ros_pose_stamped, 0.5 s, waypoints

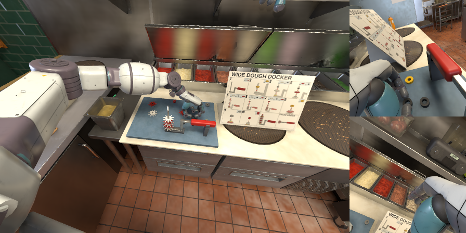R 683 -125 1460, 0 0 -100, 100 0 0, 119, tips 21 -14 152, 30 130 154, 6 130 155. L 673 37 938, -26 -13 -96, -29 95 -5, 5, tips 24 -39 133, 27 -74 135, 9 -54 88. Base. Head 14 48. Camera 157 19 1501, 65 17 -74, 25 -97 0
right_pose: {position: {x: 0.6833, y: -0.1252, z: 1.4603}, orientation: {x: -0.707, y: -0.707, z: 0.001, w: 0.003}}
right_gripper: {position: 0.1190}
right_thumb: {thumb_x: 0.0213, thumb_y: -0.0136, thumb_z: 0.1519}
right_index: {index_x: 0.0300, index_y: 0.1296, index_z: 0.1536}
right_middle: {middle_x: 0.0057, middle_y: 0.1303, middle_z: 0.1545}
left_pose: {position: {x: 0.6731, y: 0.0374, z: 0.9382}, orientation: {x: 0.143, y: -0.979, z: 0.048, w: 0.140}}
left_gripper: {position: 0.0045}
left_thumb: {thumb_x: 0.0240, thumb_y: -0.0389, thumb_z: 0.1328}
left_index: {index_x: 0.0267, index_y: -0.0739, index_z: 0.1350}
left_middle: {middle_x: 0.0088, middle_y: -0.0537, middle_z: 0.0878}
base: {forward: 0.0000, left: 0.0000, turn_left: 0.000}
head: {pan: 0.253, tilt: 0.833}

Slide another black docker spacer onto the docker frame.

right_pose: {position: {x: 0.6821, y: -0.1249, z: 1.4609}, orientation: {x: -0.707, y: -0.707, z: 0.001, w: 0.002}}
left_pose: {position: {x: 0.6444, y: 0.0629, z: 1.0238}, orientation: {x: 0.304, y: -0.940, z: 0.074, w: 0.136}}
left_gripper: {position: 0.0000}
left_thumb: {thumb_x: 0.0246, thumb_y: -0.0464, thumb_z: 0.1300}
left_index: {index_x: 0.0276, index_y: -0.0666, index_z: 0.1321}
left_middle: {middle_x: 0.0088, middle_y: -0.0541, middle_z: 0.0809}
base: {forward: 0.0000, left: -0.0001, turn_left: 0.000}
head: {pan: 0.252, tilt: 0.830}
